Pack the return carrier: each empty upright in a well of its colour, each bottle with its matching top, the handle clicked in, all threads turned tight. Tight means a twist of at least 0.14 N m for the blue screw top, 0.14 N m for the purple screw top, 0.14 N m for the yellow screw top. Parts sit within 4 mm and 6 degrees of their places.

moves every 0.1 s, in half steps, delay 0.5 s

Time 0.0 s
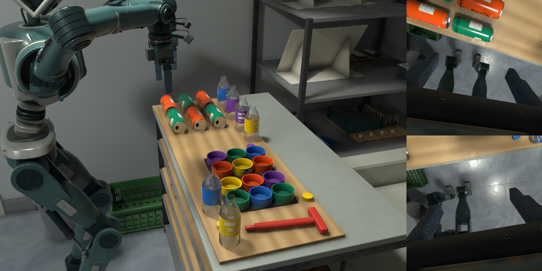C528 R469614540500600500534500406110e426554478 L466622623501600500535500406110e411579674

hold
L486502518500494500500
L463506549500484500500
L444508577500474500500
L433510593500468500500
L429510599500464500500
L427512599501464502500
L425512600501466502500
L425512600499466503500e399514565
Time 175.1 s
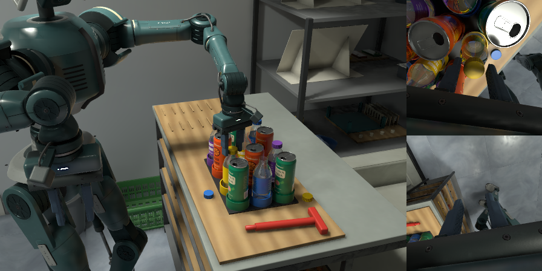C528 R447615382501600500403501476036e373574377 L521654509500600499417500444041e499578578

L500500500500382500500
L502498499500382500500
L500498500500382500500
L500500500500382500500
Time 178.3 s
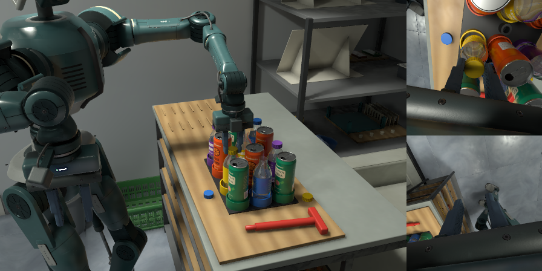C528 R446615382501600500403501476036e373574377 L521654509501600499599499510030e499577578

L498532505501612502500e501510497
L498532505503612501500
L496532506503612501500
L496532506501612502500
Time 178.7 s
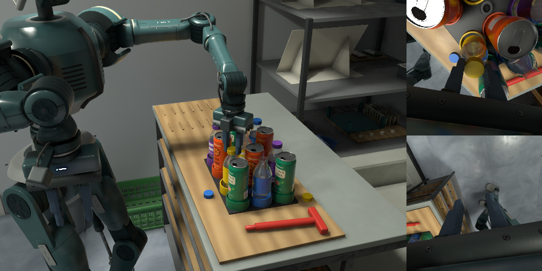C528 R446615382501600500403501476036e373574377 L521654509501600499577499437030e499578578

L495532504501610502500
L495532504503600501500
L496532506503588501500
L497532508503574501500
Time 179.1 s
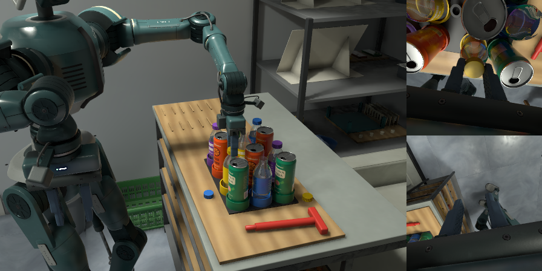C528 R446615382501600500403501476036e373574377 L521654509501600499509499400030e499577578

L497532508503562503500e501506497
L498532507503538503500
L498532507503516501500
hold
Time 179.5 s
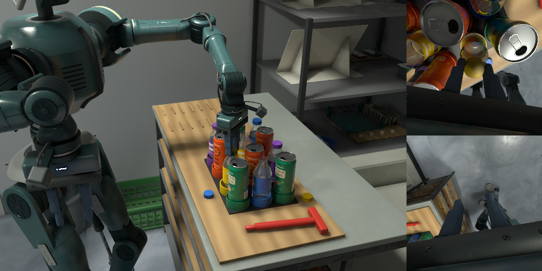C528 R446615382501600500403501476036e373574377 L521654508501600499442500419030e499578578

hold
L498518505
L499506503503504503511
L499502503
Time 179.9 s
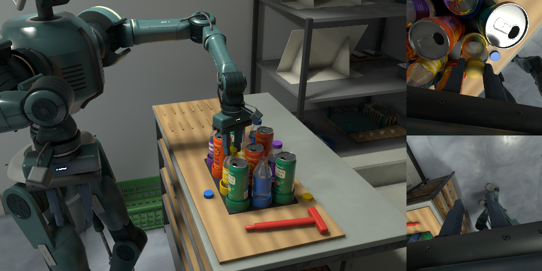C528 R446615382501600500403501476036e373574377 L521654509501600499418500443030e499577578

hold
hold
L497494499500498500500
L492462497500490500500
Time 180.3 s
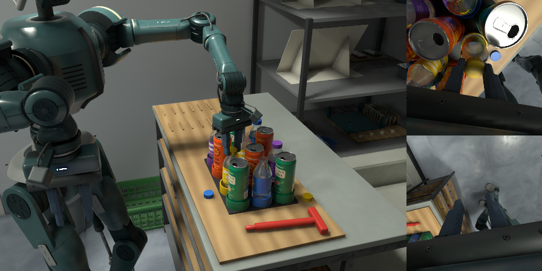C528 R447615382501600500403501476036e373574377 L521654509501600499417500444031e499577578

L482432492500478500503
L460436486499454498500
L441470482500434500500
L441520480500432500500
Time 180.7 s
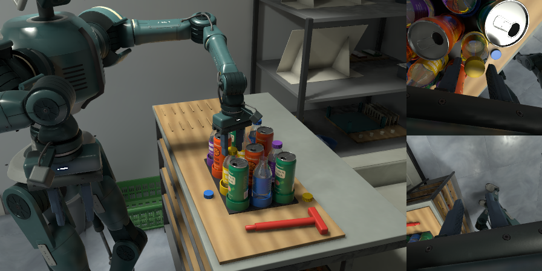C528 R447615382501600500403501476036e373574377 L520654509500600500417500445041e499577578

L448564482500440500500e506520476
L461604487501456502500
L473622491500470500500
L483616496500480500500
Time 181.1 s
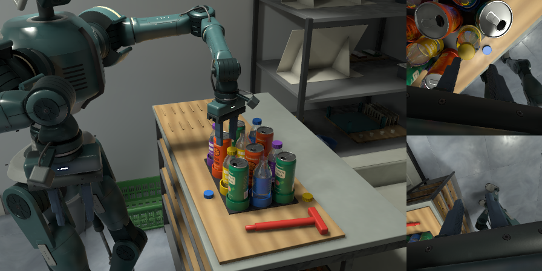C528 R447615382501600500403501476036e373574377 L514644507501600500432500427044e499572579

L490590497498488501500
L495550498498494501500
hold
hold
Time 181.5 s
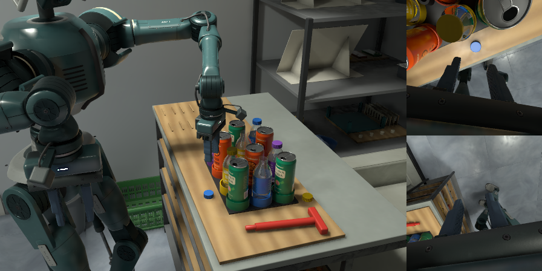C528 R447615382501600500403501476036e373574377 L505658503500600500464500407044e500576575

hold
hold
L501528502
L501554504
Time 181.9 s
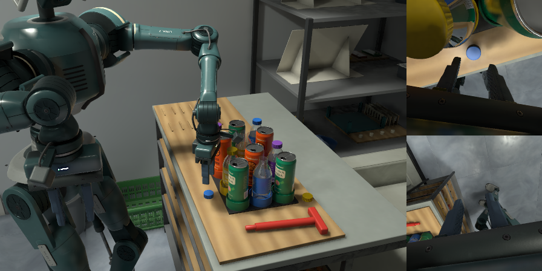C528 R447615382501600500403501476036e373574377 L503674503500600499472499404044e500587571

L500566504
L501558502
L498546501
L499534498500500500496
L499518498
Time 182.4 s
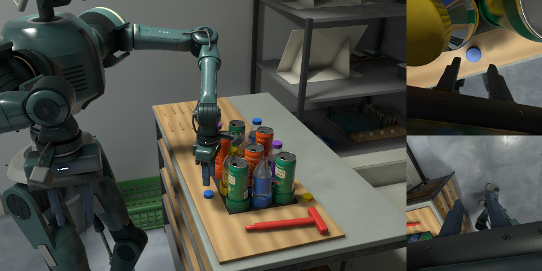C528 R447615382501600500403501476036e373574377 L503677503500600499472500404044e500588571

L500506500500500500496
L501500502499500498496
L501500502499500498496
L500500500500500500496
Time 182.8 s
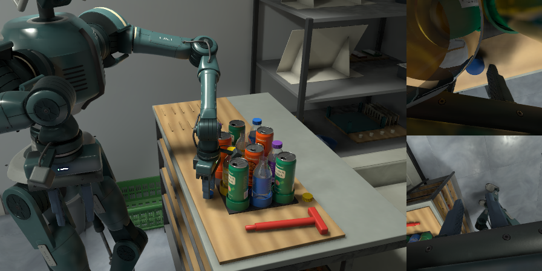C528 R447615382501600500403501476036e373574377 L503688503500600499472499404044e499595568

L500500500500500500496
L500500500500500500496
L500500500500500500496
hold
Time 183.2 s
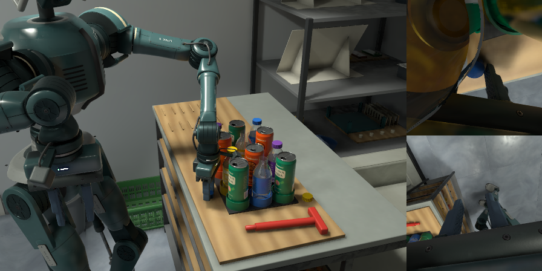C528 R447615382501600500403501476036e373574377 L503690503500600499472499404034e499596568

L500494500500498500496
L502458499500492500500
L506414500500480500500e508446514
L514384497500460500500
L517378495500440500500
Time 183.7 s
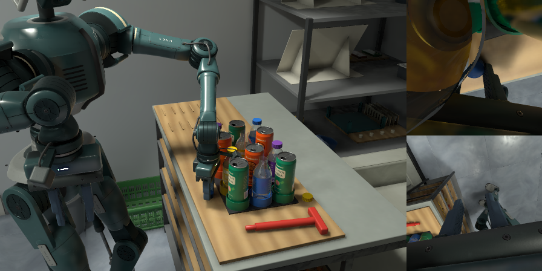C528 R447615382501600500403501476036e373574377 L503690503500600499472499404030e499596568

L519388495501422502500
L524400495501410502500
L526418496501406502500
L526432496500406500500
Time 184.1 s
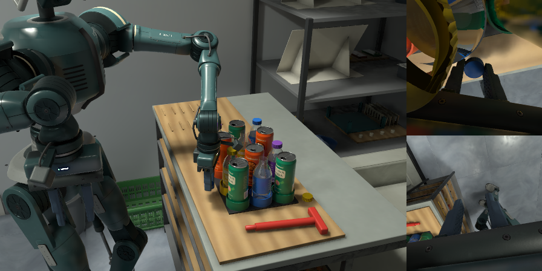C528 R447615382501600500403501476036e373574377 L504678503501600499482499402030e500591570

L526450494500406500500e500470494
L526466494502406499500
L526482494502406499500
L526492494500406500500
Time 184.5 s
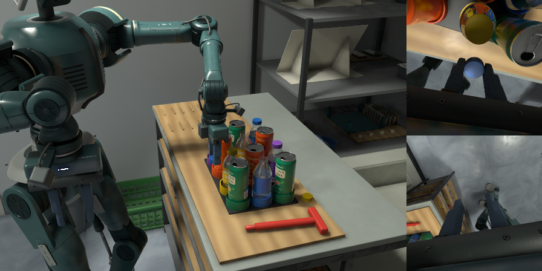C528 R447615382501600500403501476036e373574377 L508656502500600499538499408030e500579574

L526496494499406498500
L526498496499404498500
L526498496499406498500
L526498494500406500500
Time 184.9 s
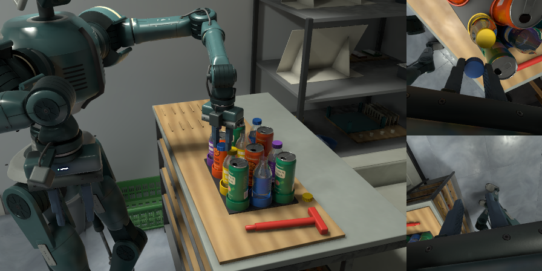C528 R447615382501600500403501476036e373574377 L514646501500600500588500452030e500573573

L526498494500406500500e501490485
L526498494500404500500e501490485
L526496494499406498500
L526498496500406500500
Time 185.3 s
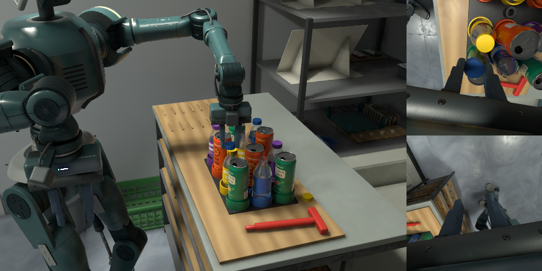C528 R447615382501600500403501476036e373574377 L519645500501600500598499519030e500573571

L526498496500404500500
L526498494500404500500
L526496494500406500500
L526498496500406500500
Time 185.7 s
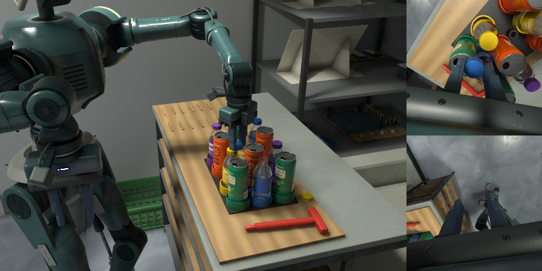C528 R447615382501600500403501476036e373574377 L524644499500600500565500576030e500572569

L526498496500406500500
L526498494501406497500
L526498494501406497500
L526496494500406500500e498492479
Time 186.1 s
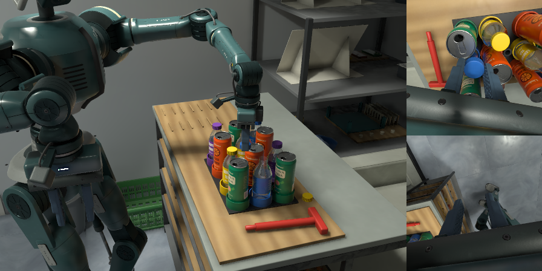C528 R447615382501600500403501476036e373574377 L530644498500600499502501600030e500572566

L526496494498406501500
L526496494500408500500
L520498496500422500500
L516500498500438500500
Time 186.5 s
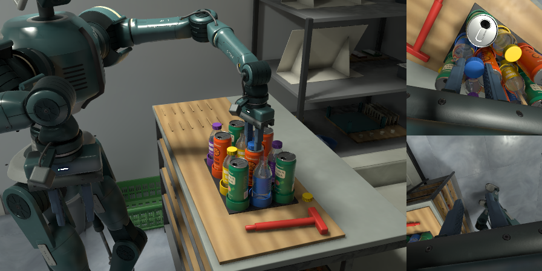C528 R447615382501600500403501476036e373574377 L535643497501600500439500579030e500572562

L510500498499464498500
hold
hold
hold
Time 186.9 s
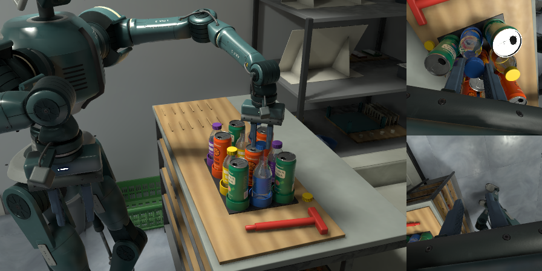C528 R447615382501600500403501476036e373574377 L541643496500600500403500524030e500571558

L500522500501500502500
L501542502
L501546502
L500534500
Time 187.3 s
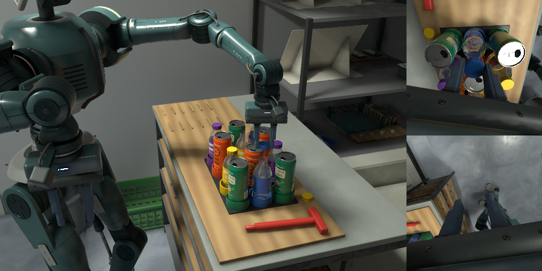C528 R447615382501600500403501476036e373574377 L542643496501600499400501503030e500572556

L499528498
L500526500
L500516500
hold
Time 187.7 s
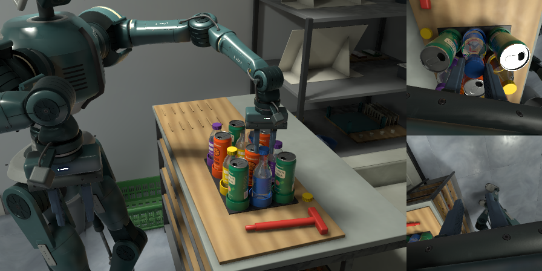C528 R447615382501600500403501476036e373574377 L542648496500600500400500502030e500574555

hold
hold
L501512502500528500490
L500518504500560500500
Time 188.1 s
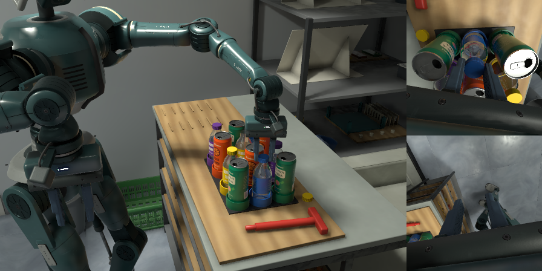C528 R447615382501600500403501476036e373574377 L542653496500600500400500503030e500578554

L500522504500590500500
L500526504501610502500
L500526506501620502500
L500526506501622502500
L500526506501622502500
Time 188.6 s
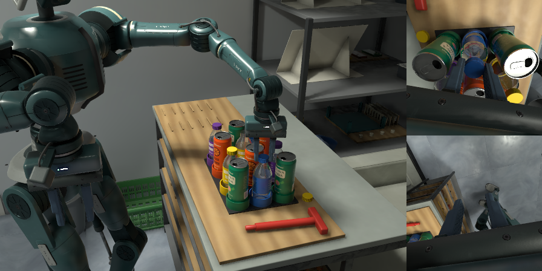C528 R447615382501600500403501476036e373574377 L542653496500600499400500509030e500578555

L502526506500624500500
L501526504500624500500
L501526504503622501500
L501526504503622501500
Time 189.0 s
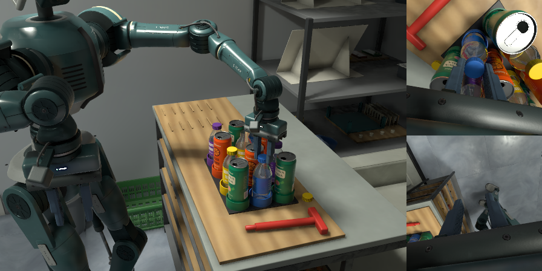C528 R446615382501600500403501476036e373574377 L542653496500600499432501573030e500579555

L501526504500622500500
L501526504500622500500e500506500
L501526504501622502500e499510498
L501526504503622501500e499514498
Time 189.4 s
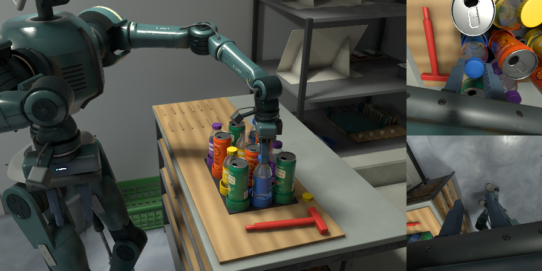C528 R446615382501600500403501476036e373574377 L542653496500600499512501599030e500581556

L501526504501622502500e499514498
L501526502501622502500e499514498
L501526502500622500500e500516500
L499526503500624500500e501518502
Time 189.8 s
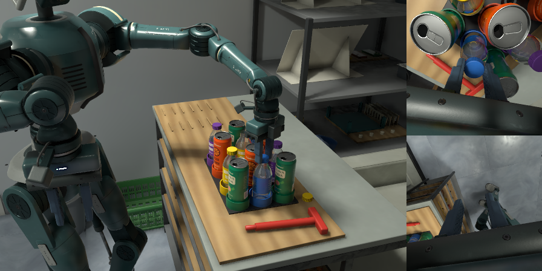C528 R446615382501600500403501476036e373574377 L542653496501600499583500556030e500581556

L501526502501624502500e499516498
L499526503503622501500e499512496
L499526503502622499500
L499524503501622502500
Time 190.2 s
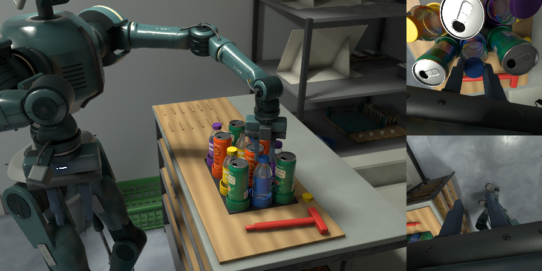C528 R446615382501600500403501476036e373574377 L543654496500600499596500473030e500582556

L498522501501618502500
L498514501501598502500
L497506499501574502511
L497506499501542502500
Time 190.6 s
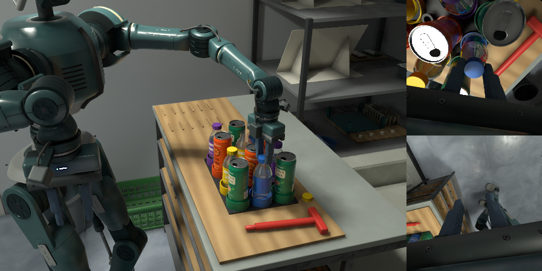C528 R446615382501600500403501476036e373574377 L543654496500600499542499409030e500583556

hold
L500498500
L500498500500494500500
L500500500500466500500
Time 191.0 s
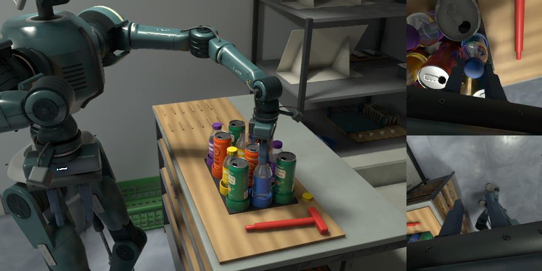C528 R447615382501600500403501476036e373574377 L543654496501600499464500407030e500583556

L500500500500434500500
L501500502502406499500
L501498502502388499500
L500500500499382498500
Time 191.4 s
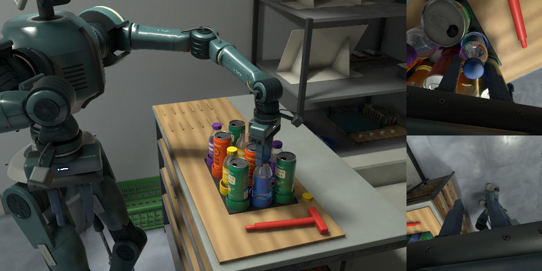C528 R447615382501600500403501476036e373574377 L542654496500600500448500415041e500584556

L500500500499380498500
L500500500500380500500e501494497
L500498500500380500500
L499498498500380500500
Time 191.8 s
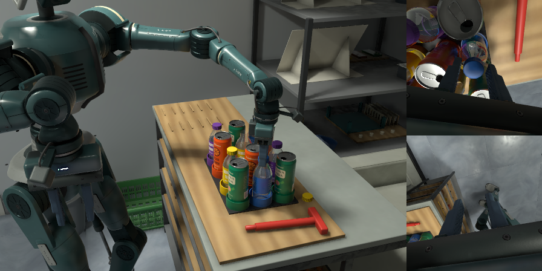C528 R447615382501600500403501476036e373574377 L542654496500600500487500401041e500584556

L500500500500380500500
L500500500500380500500
L500500500500380500500
L500500500502380499500
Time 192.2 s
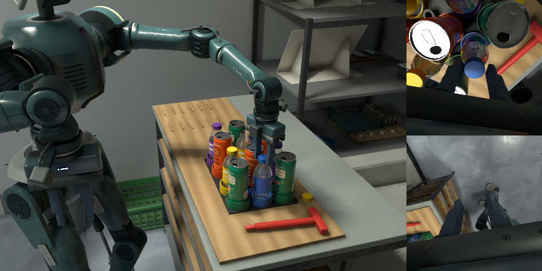C528 R447615382501600500403501476036e373574377 L542654496500600500566500425041e500583556

L500500500502378499500e499488496
L500500500499380498500
L500498500499386498500
L500500500500410500500
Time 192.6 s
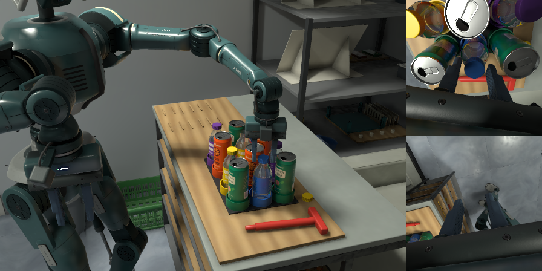C528 R447615382501600500403501476036e373574377 L542654496500600500600500502041e500582556

L502498499500438500460
L500500500500468500500
L500500500500488500500
hold
